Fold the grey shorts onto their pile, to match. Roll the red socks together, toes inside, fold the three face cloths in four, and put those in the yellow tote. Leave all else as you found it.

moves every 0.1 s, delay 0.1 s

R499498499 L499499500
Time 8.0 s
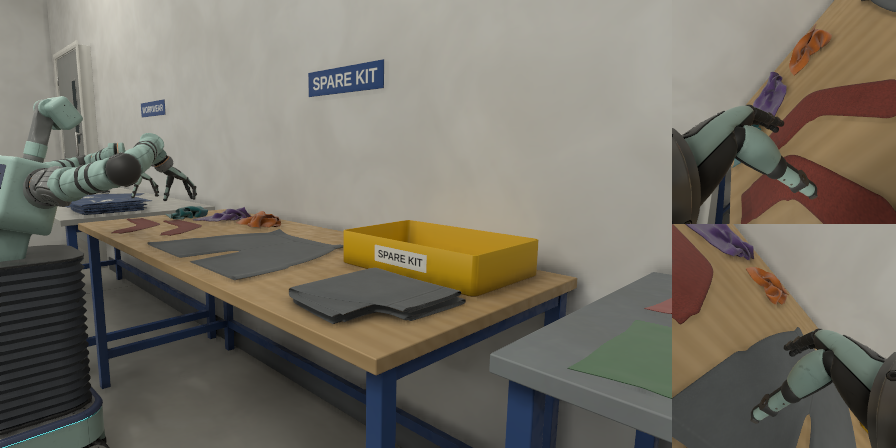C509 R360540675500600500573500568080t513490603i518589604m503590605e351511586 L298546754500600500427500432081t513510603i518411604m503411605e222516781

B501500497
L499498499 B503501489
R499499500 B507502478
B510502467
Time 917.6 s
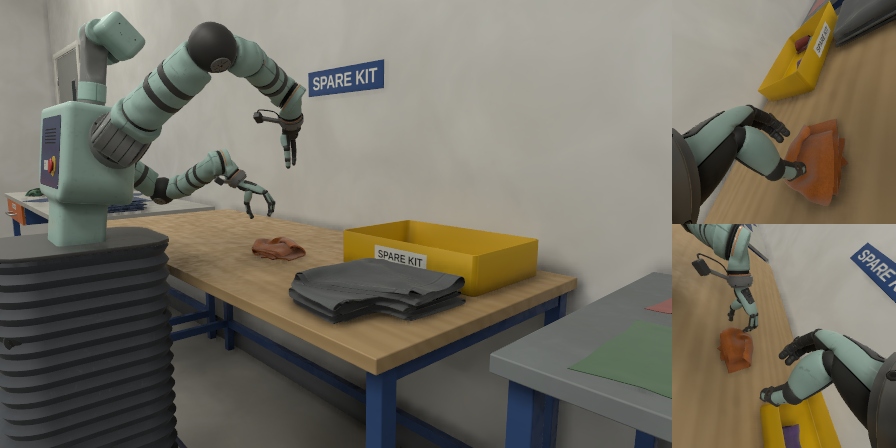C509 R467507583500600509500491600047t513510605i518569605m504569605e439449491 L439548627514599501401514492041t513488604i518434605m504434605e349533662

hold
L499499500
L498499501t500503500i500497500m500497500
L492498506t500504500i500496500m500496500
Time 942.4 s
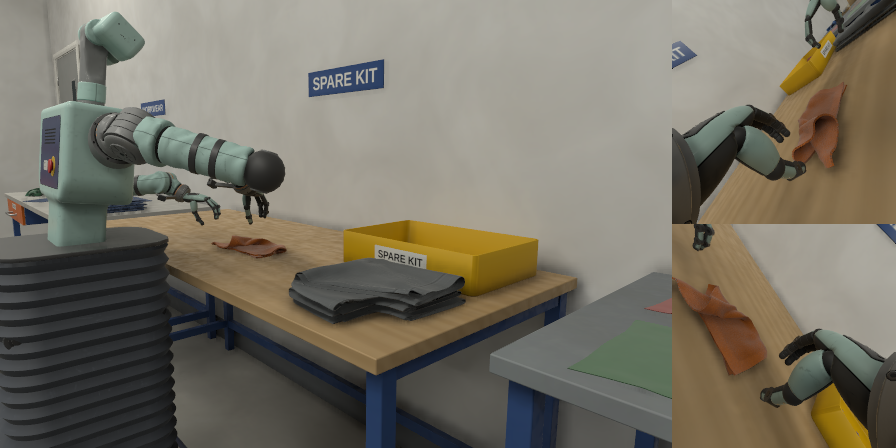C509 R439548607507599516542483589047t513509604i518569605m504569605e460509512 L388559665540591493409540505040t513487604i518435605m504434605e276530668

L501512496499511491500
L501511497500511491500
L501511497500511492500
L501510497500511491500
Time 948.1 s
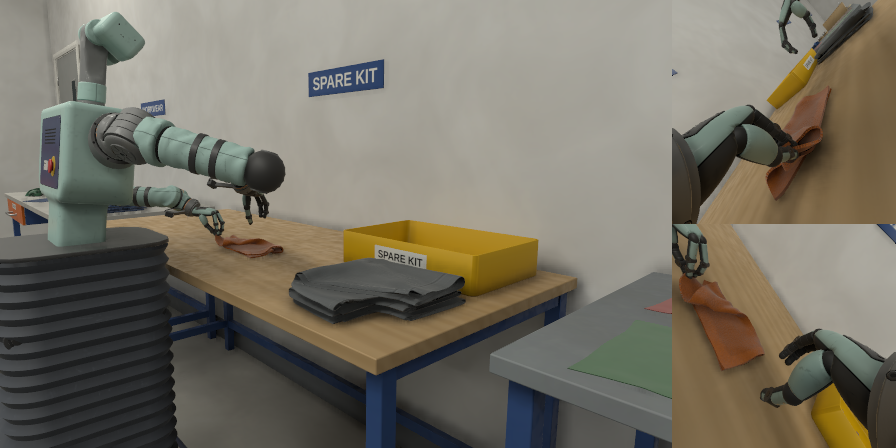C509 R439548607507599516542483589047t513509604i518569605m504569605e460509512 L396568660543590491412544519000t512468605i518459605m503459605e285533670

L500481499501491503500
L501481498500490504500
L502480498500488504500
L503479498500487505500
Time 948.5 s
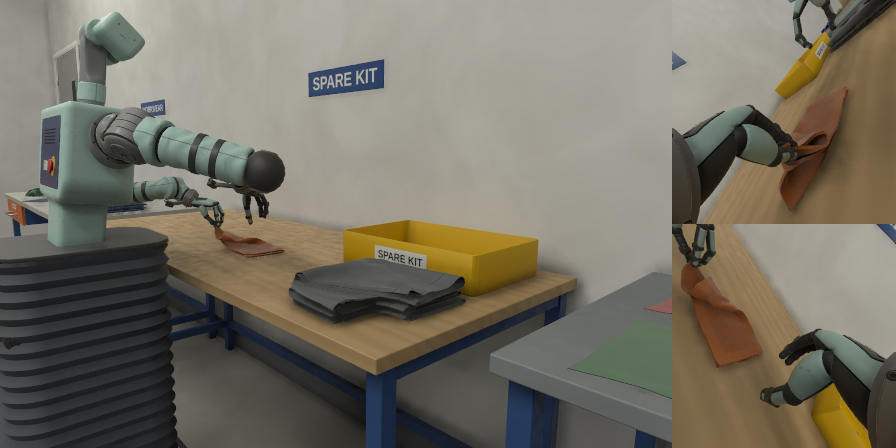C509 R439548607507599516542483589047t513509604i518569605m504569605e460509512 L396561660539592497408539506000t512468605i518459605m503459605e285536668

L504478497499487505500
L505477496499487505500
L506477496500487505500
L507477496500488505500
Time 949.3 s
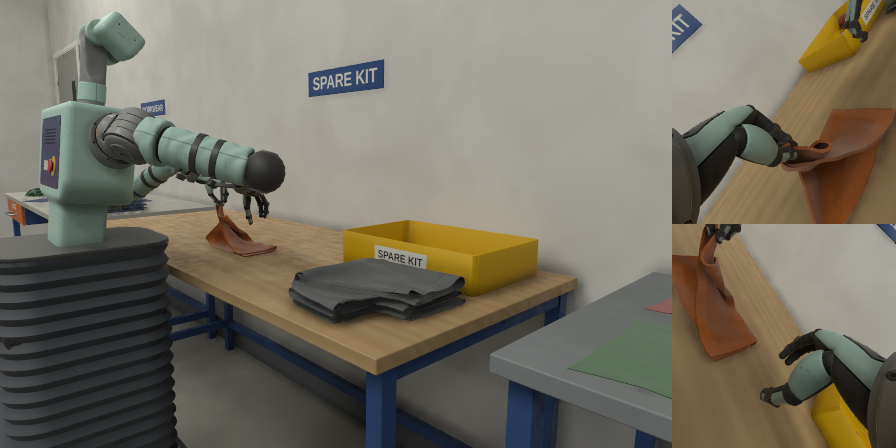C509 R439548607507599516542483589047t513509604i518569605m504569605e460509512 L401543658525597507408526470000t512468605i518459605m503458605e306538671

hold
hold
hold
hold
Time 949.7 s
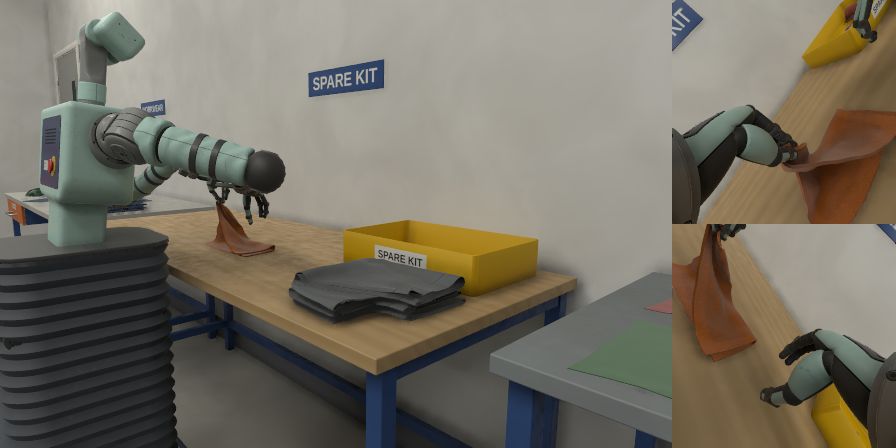C509 R439548607507599516542483589047t513509604i518569605m504569605e460509512 L402541657523597508409524467000t512467605i518459605m503458605e309538672

hold
hold
hold
hold
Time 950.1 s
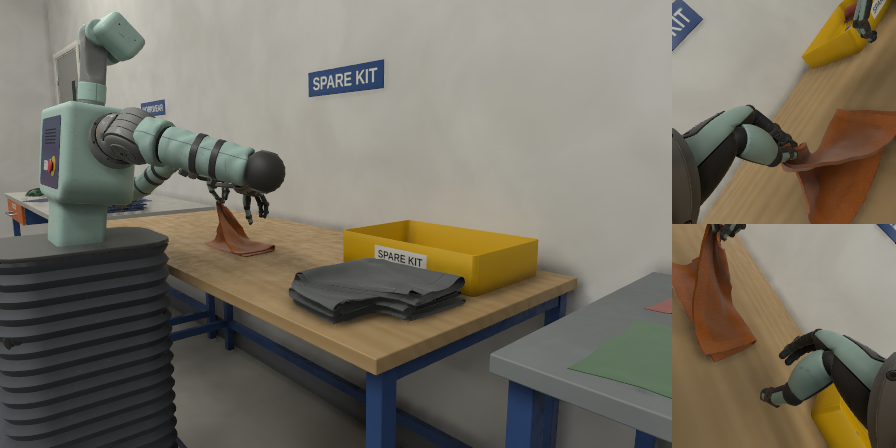C509 R439548607507599516542483589047t513509604i518569605m504569605e460509512 L402541657523597508409524467000t512467605i518459605m503458605e309538672

R499499500 L502498504500498501500
L506498509499495501500
R498499501499500500500 L510499514499492502500
R498500501 L513499518499489503500
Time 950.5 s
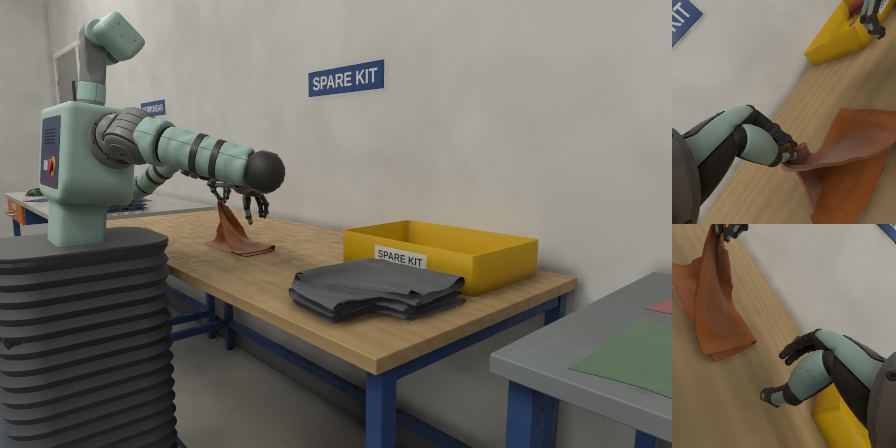C509 R439548607507599516542483589047t513509604i518569605m504569605e460509512 L403541659522597508410523464000t512467605i518459605m503458605e311537672

R498500501499500501500 L514498520499489503500
R497500502 L514498520499489503500
R497500502499500500500 L513498520499488502500
R497500502499500500500 L513498519499488502500
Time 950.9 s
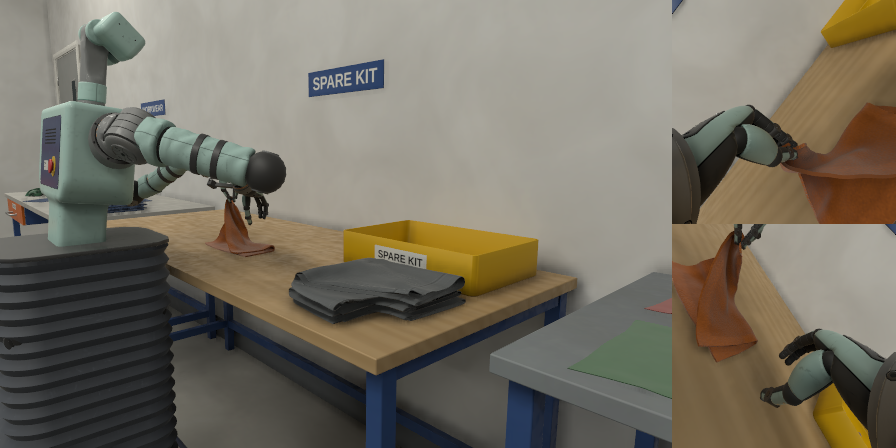C509 R438549608506599514542485589047t513509604i518569605m504569605e460509514 L409541668515598509416518449000t512467605i518459605m503458605e319535673

R497499502499500501500 L512498519499489503500
R497500502 L512499519498491503500
R497500503499500500500 L512502519498492502500
R496500503 L511505518499492501500
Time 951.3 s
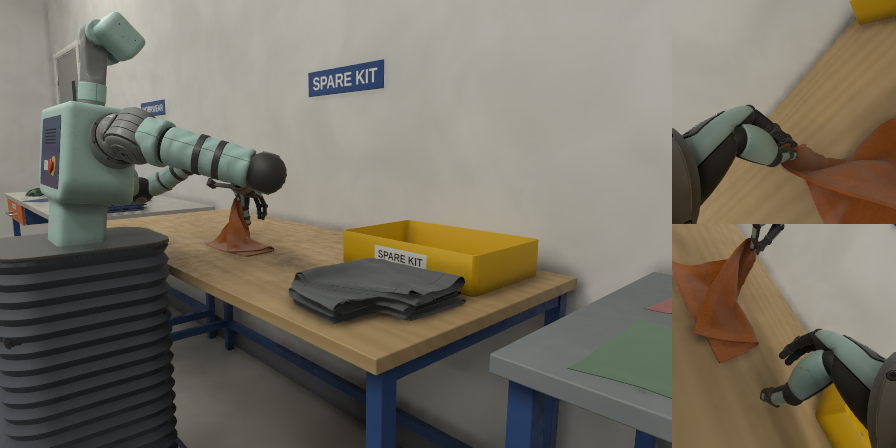C509 R437550609505599512542486590047t513509604i518569605m504569605e460510516 L415541677510599508424512436000t512467605i518459605m503458605e327533673

R496501503499500500500 L510509519499492501500
R496501503 L510511518498492502500
R496501503499500501500 L510513518498492502500
R496501503 L509514518498493502500
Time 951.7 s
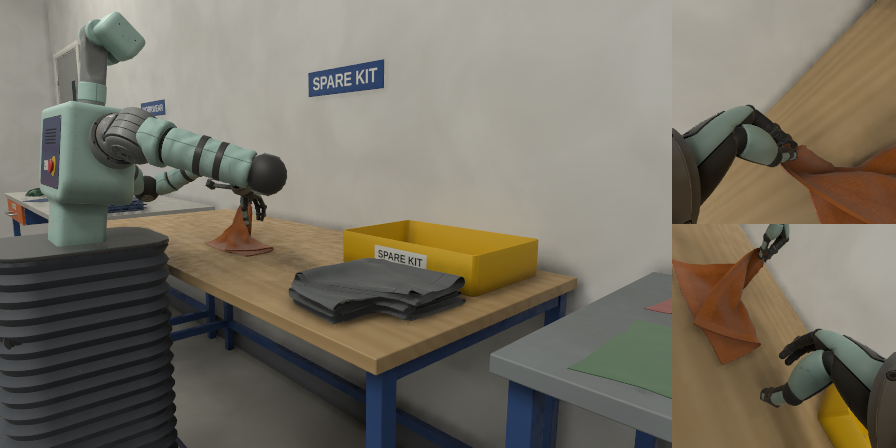C509 R436550610506599511542488590047t513509604i518569605m504569605e460511519 L420545686506600505433508427000t511467605i518459605m503458605e332532672

R495501504 L509514517499493501500i496523487
R495502505499500500500 L509515516499492501500
R495502505e500500510 L508515516497492502500
R495502506499500501500 L508514516496493502500m502512493
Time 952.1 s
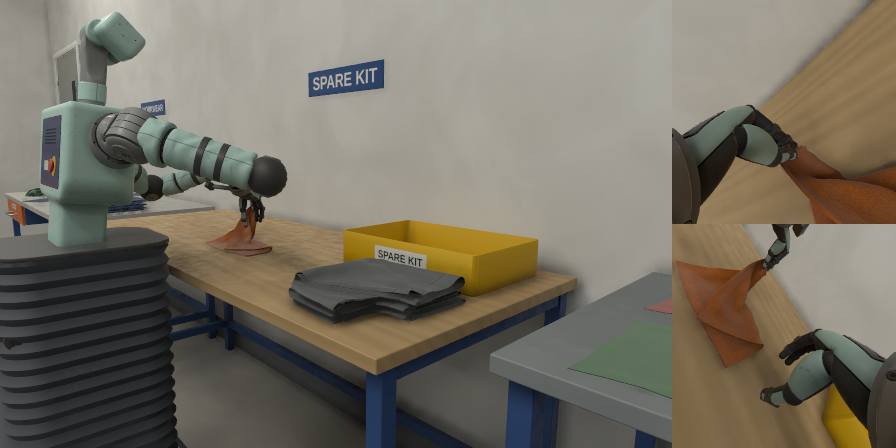C509 R434552612505599509543490590047t513509604i518569605m504569605e459512522 L424553694502600503441503419000t511468605i518460605m503458605e338531671

R495504507 L507515515496494502500
R494505508499500500500 L507516514496494502500m502512493
R494505508499500500500 L506517514496493502500
R494505508499500501500 L506517513497493502500
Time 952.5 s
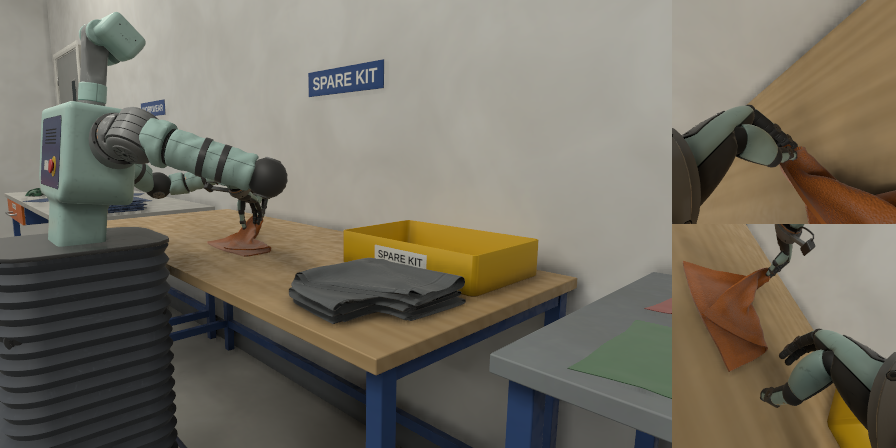C509 R432554615504600508543491590047t513509604i518569605m504569605e459513526 L428560700498600496450495414000t511467605i518460605m502458605e344528669

R495505507 L505514510498495502500
R496503505499500500500 L503510507498497501500
R497500502 L500504504499498500500
R498499501
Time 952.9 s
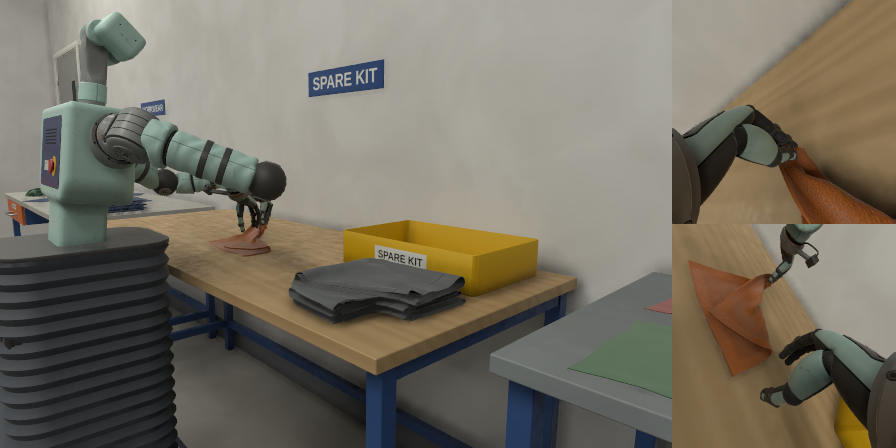C509 R431557619503600506543493590047t513509604i518569605m504569605e458515531 L430567705495599491457489410000t511467605i518460605m503458605e350526667

hold
hold
Lm502511493
Lt504478490i498511494m501502497
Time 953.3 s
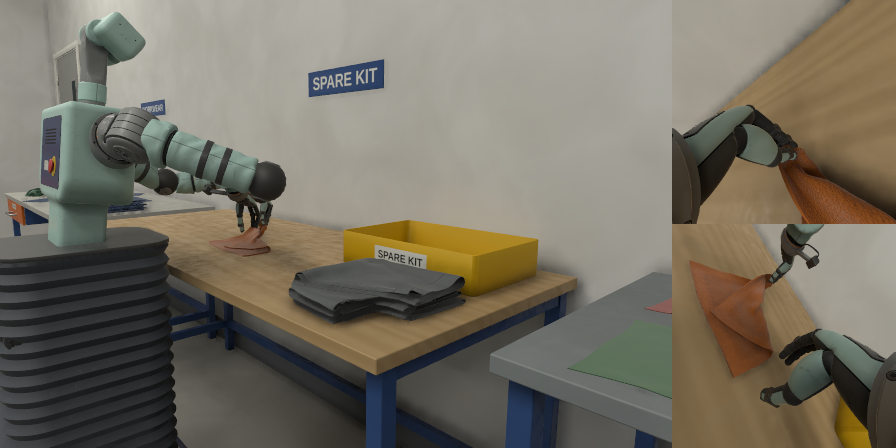C509 R430557619503600506543493590047t513509604i518569605m504569605e458515531 L430568706496599490458489410000t511467605i518460605m503458605e350526667

Lt502503498i500489501m501486500
Lt502521500i501474501m500474501
Lt502525500i500476500m501476500
Lt501522500i499478499
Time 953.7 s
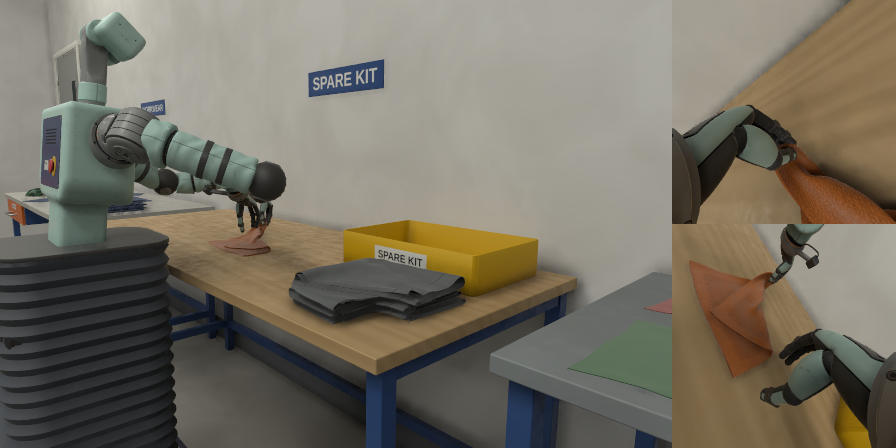C509 R430557619503600506543493590047t513509604i518569605m504569605e458515531 L430568706496599490458490410010t512471604i519450606m503446606e350526667

Lt500510500i499491499
Lt500503500
hold
Lt500499500
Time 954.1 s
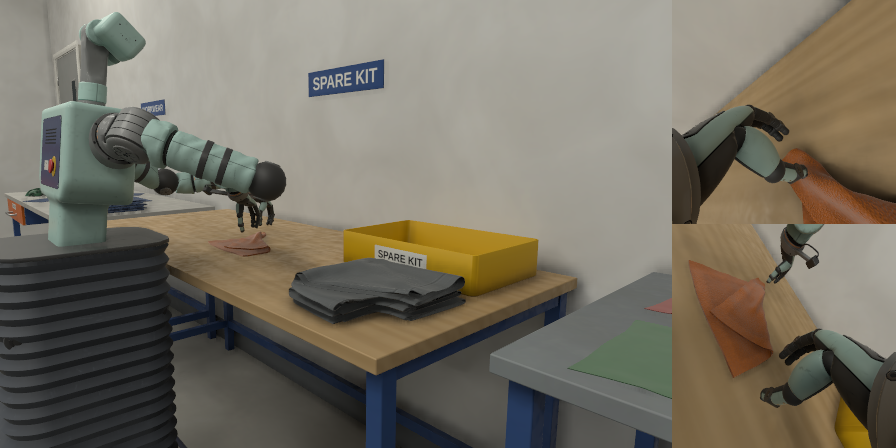C509 R430557619503600506543493590047t513509604i518569605m504569605e458515531 L430568706496599490458490410048t513491604i518431605m504431605e350526667

hold
hold
hold
L499497500
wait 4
L500497500
hold
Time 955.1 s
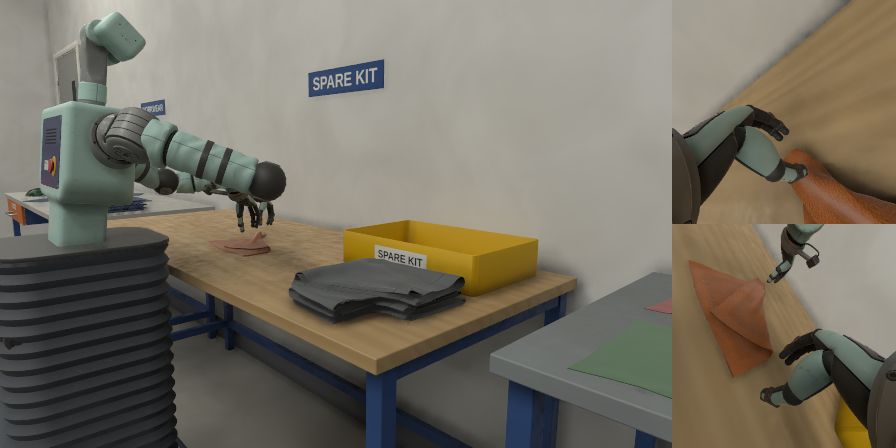C509 R430557619503600506543493590047t513509604i518569605m504569605e458515531 L430567706496599490458489410047t513490604i518431605m504431605e350526667

hold
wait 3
L499497500
hold
hold
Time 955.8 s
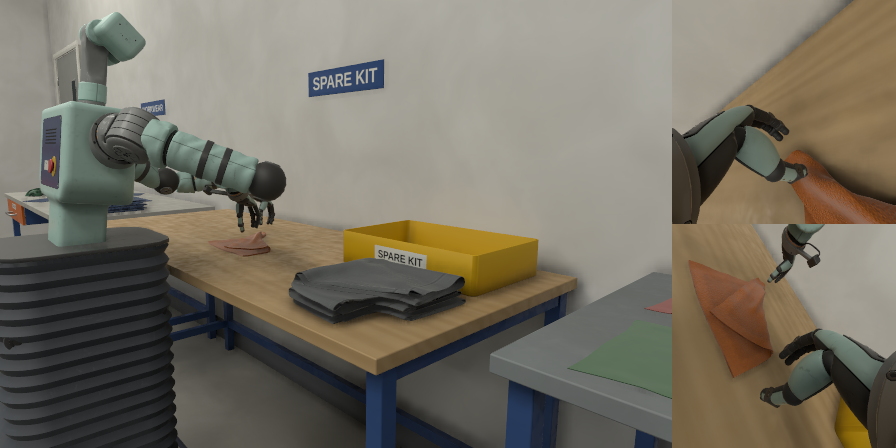C509 R430557619503600506543493590047t513509604i518569605m504569605e458515531 L430567706496599490458489410047t513490604i518431605m504431605e350525667

hold
L498492499501502499500
L497486499502505499500
R499498499 L495480500504507498500
L493477499505509497500
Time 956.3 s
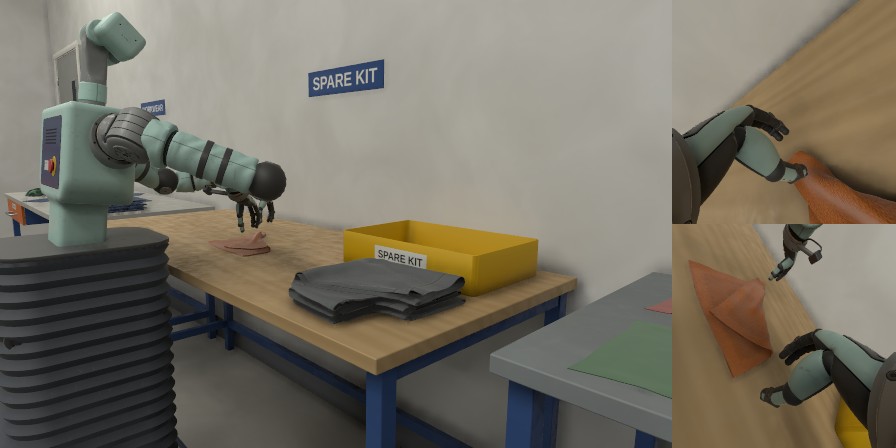C509 R430557619503600506543493590047t513509604i518569605m504569605e458515531 L430564706496600492454491411047t513490604i518431605m504431605e349525668

L492480498504510497500
L490484498504511497500
L485489496503512498500
L479491492501514498500
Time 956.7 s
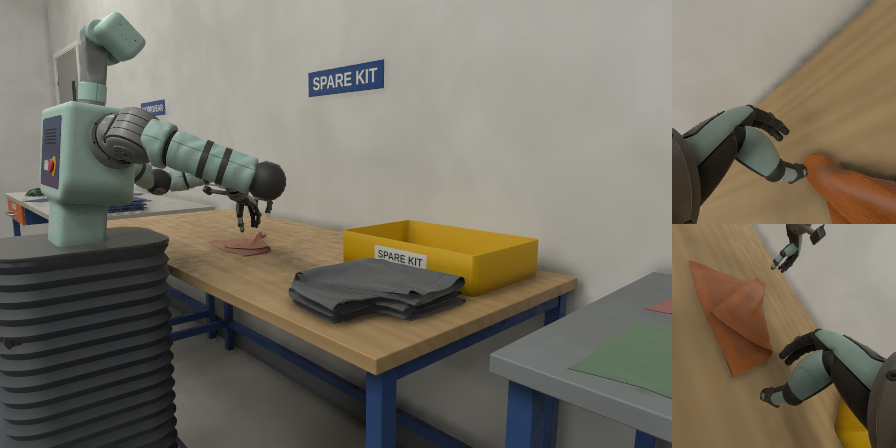C509 R430557619503600506543493590047t513509604i518569605m504569605e458515531 L427556706500600500441500419047t513490604i518431605m504431605e341526672

L472492486501514498500
L466493482501514498500
L464495480501514499500e457504507
L463496477501514499500
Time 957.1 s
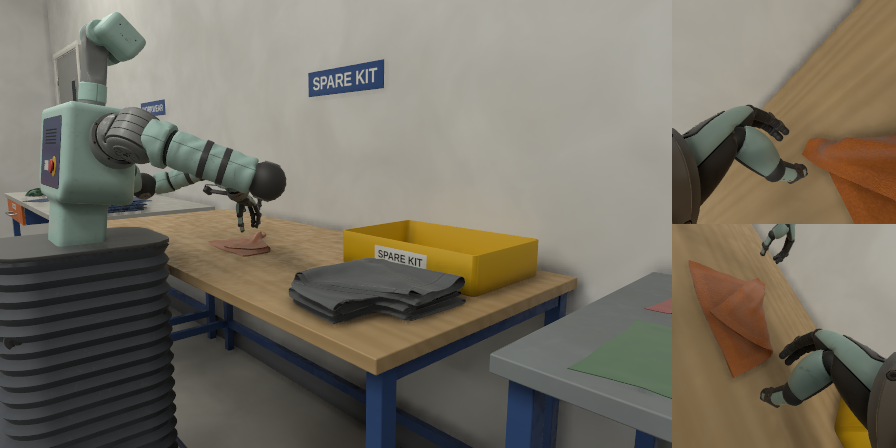C509 R430557619503600506543493590047t513509604i518569605m504569605e458515531 L418553702503600502428504431047t513490604i518431605m504431605e325530675

L465497476500514499500
L468499475500514499500
L470502475500514500500
L471505474499513501500
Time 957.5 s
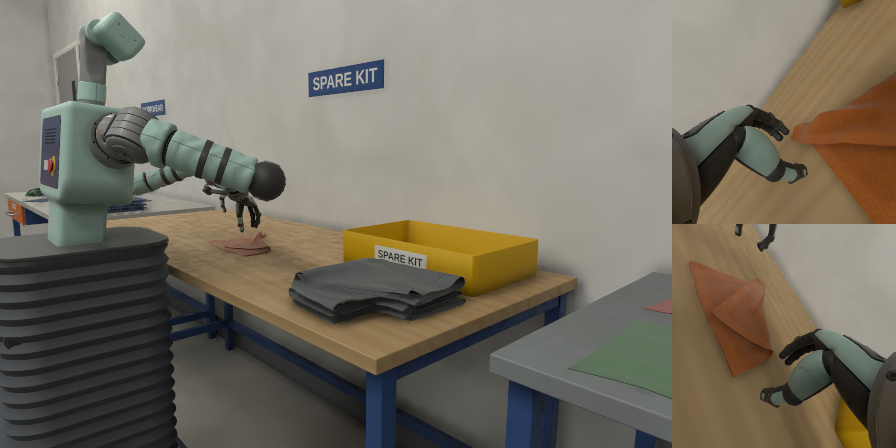C509 R430557619503600506543493590047t513509604i518569605m504569605e458515531 L403552692506600504415507448047t513490604i518431605m504431605e307531676

L471508474499513501500
L472511474499512500500
L477510478499510500500
L483507484499507501500
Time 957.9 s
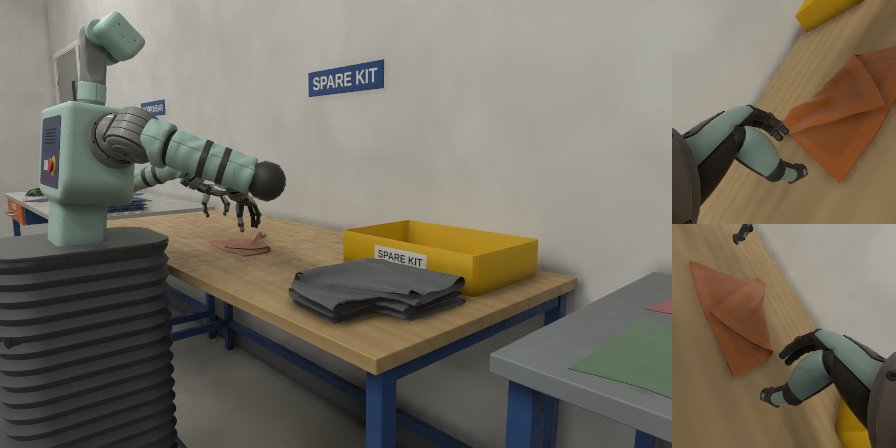C509 R430557619503600506543493590047t513509604i518569605m504569605e458515531 L389556680507600503406508468047t513490604i518431605m504431605e291531674

L491504491499504501500
hold
hold
hold
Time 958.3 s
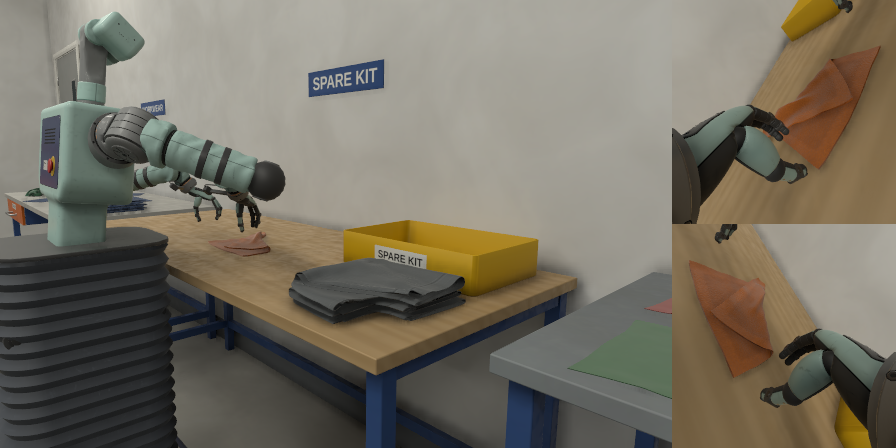C509 R430557619503600506543493590047t513509604i518569605m504569605e458515531 L384558675507600501403507475047t513490604i518431605m504431605e286531672

R498505503500503500500 L501504499500497500500e504508496
R496512509500507500500 L504510500500494500500e507514493
R494518514499510501500 L507516501500491501500
R493522517499512501500 L508520501500489502500
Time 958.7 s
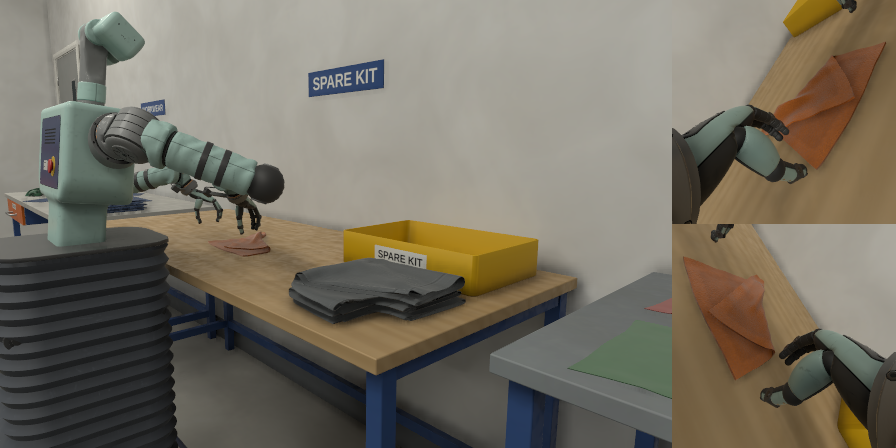C509 R429560621503600506547494588047t513509604i518569605m504569605e456518534 L385561676506600501405507471047t513490604i518431605m504431605e288534671

R493522515499514500500 L508520500500487501500
R494519512499514500500 L506518500500487501500
R496516507500511500500 L503515499500490501500
R498514502500509500500 L501513498500493501500
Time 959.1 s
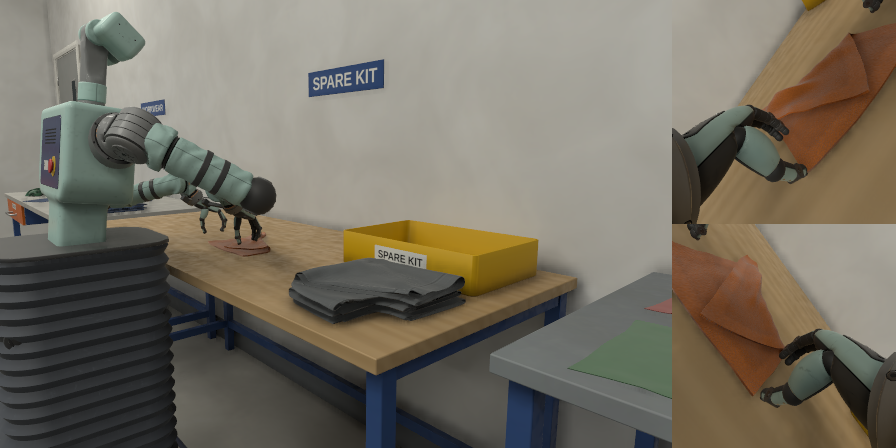C509 R427570628502600503564497577047t513509604i518569605m504569605e449526544 L388570677504600502412504454047t513490604i518431605m504431605e293541667

R499512500 L500511498500496500500
R500511499 L500510499
R500509499 L500509499
R499507499 L500507499
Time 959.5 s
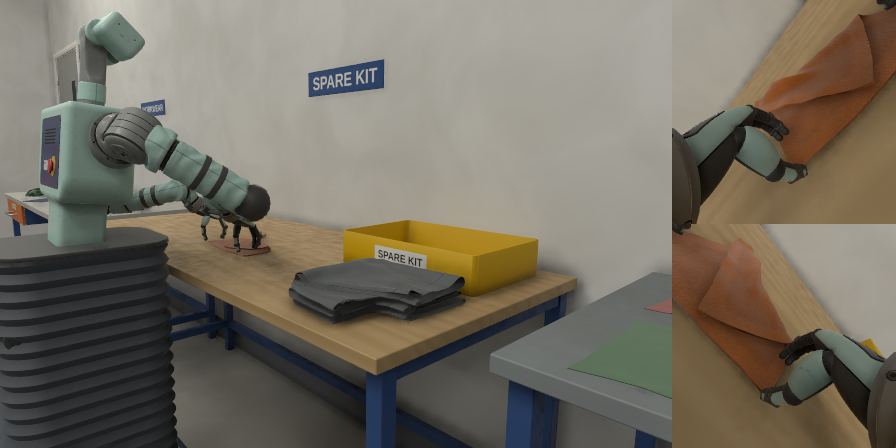C509 R427576629502600502570497572047t513509604i518569605m504569605e446530546 L389576676503600501415504448047t513490604i518431605m504431605e294544664

R499504499 L500504499
R500502499 L500502499
hold
hold
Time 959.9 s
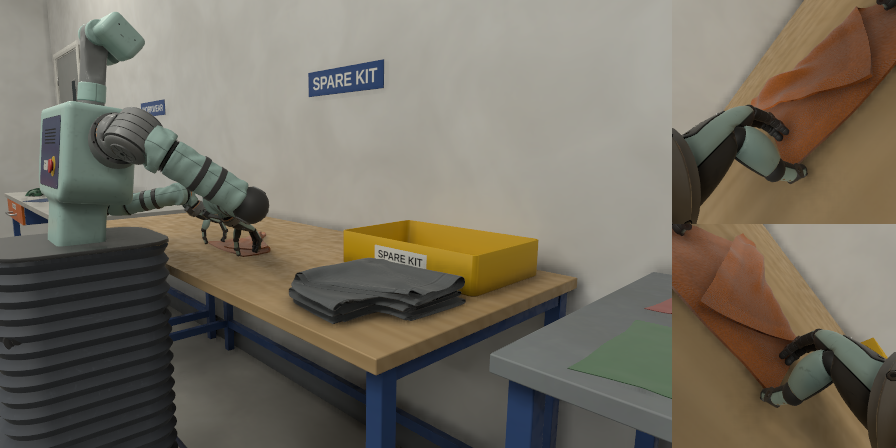C509 R426579629503600502570497572047t513509604i518569605m504569605e446531545 L389579676503600502415504448047t513490604i518431605m504431605e294545663

hold
R499499498t500505500i500495500m500495500 L499499499t500495500i500505500m500505500
L498499498
R499499498t500505500i500495500 L498499498t500495500i500505500
R498498498t500504500i500496500m500495500e501497501 L498499498t500496500i500505500m500505500
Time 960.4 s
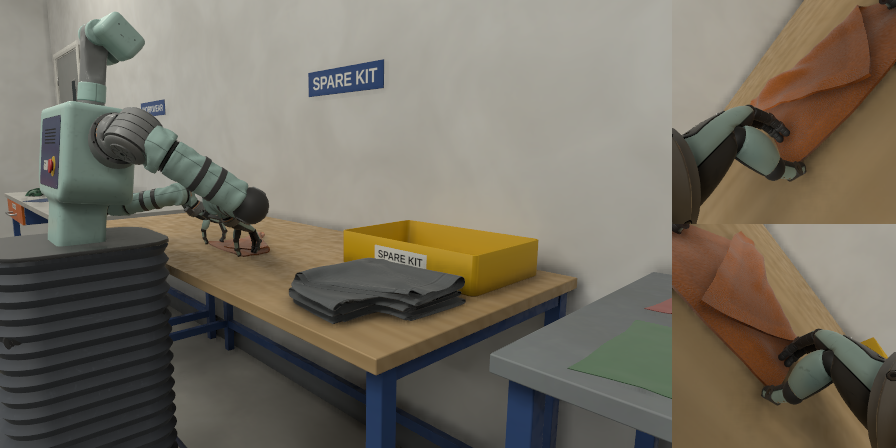C509 R426579629502600502570497572041t513512604i518566605m504566605e446532545 L389579676504600502415504448041t513487604i518434605m504434605e293545663

R498498498t500504500i500496500 Lt500496500i500505500
R499499498t500504500i500496500m500495500 L498499498t500496500i500505500m500504500
R499499497t500504500i500496500m500495500 L498499498t500496500i500505500m500504500
R498499497t500504500 L498499498t500496500i500505500m500504500
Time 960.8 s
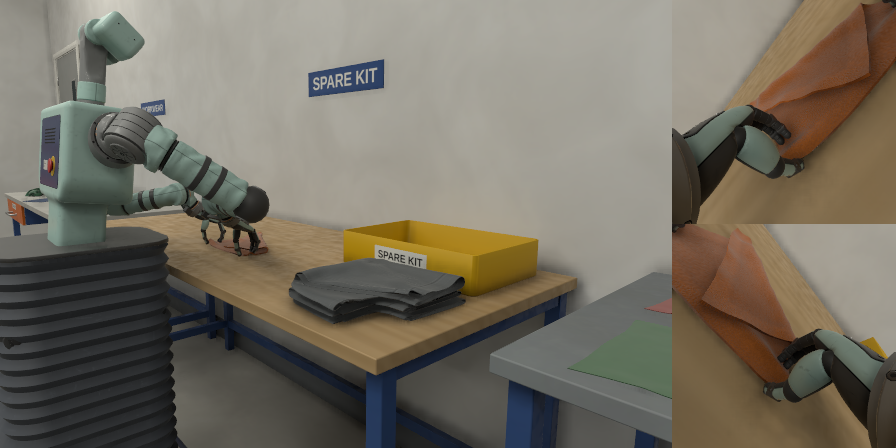C509 R426579628503600502570497572031t513517605i518561605m504560605e446531545 L388579676504600502415504448031t513482604i518439605m504438605e293545662

R498499498t499504500i500496500m500495500 Lt500496500i500505500m500504500
R498499498t499505500m500495500 L498499498t500496500i500505500m500504500
Rt500505500i500497500 Lt500496500i500505500m500504501
R499499498t500505500i500497500m500495500 L498499498t500496500i500506500m500504501
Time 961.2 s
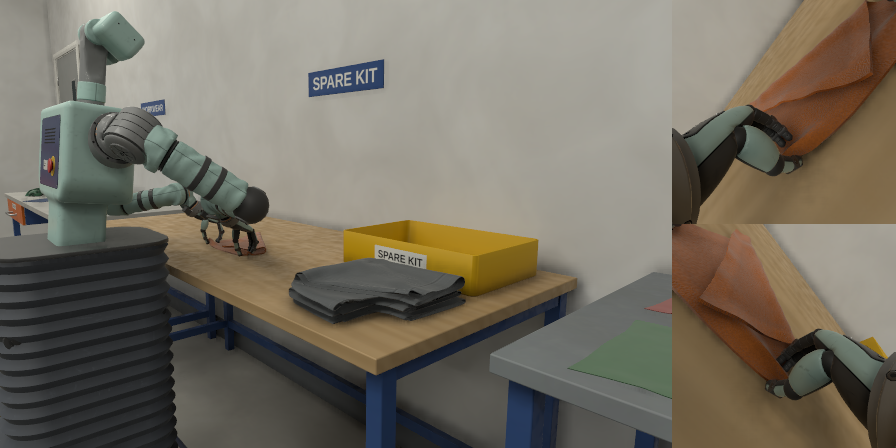C509 R425579628503600502570497572022t513522605i518557605m504555605e446531545 L387579676504600502415504448022t513478604i518443606m504443605e292545662

R499499498t500505500i500497501 Lt500496500i500506500m500504500
R498499498t500505499i500497500m500495500 L498500498t500496500i500507500m500505500
R498499498t500505500i500496500m499495500 L498500498t500496500i500507500m500505500
Rt500505500i500495500m499495500 L498500498t499496500i500508499m499505500
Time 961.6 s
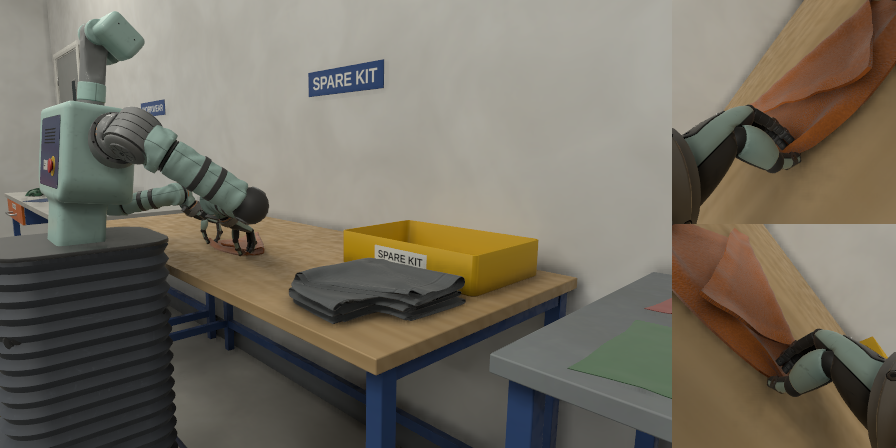C509 R425579627503600502570497572014t513526605i518555605m504551605e446531545 L387579675504600502415504448014t513474605i518448606m504448605e292545662

R499499498t500505500m500494500 L497500498t499495500i500508499m499505500
R498499497t500507499i500495500m500493499 Lt500495500i500508499m500505500
Rt500503499i500494500m500499499 L498500499t500494500i499508499m500505500
R499500498i500493499 L498500498t500493500i499503499m500506500
